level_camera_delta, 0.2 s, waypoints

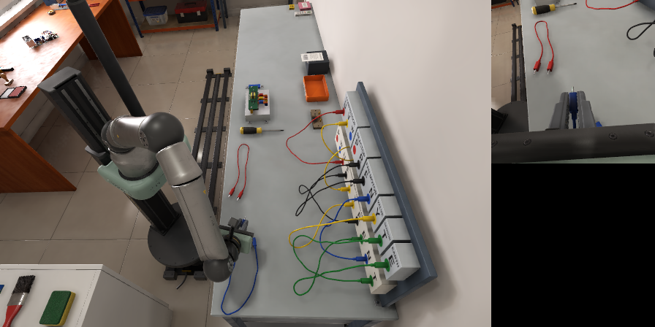R -94 823 391, 21 57 79, 96 3 -28, 11. Base. Camera 1710, -8 79 61, 99 10 0

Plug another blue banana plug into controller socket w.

R510468546502518504489
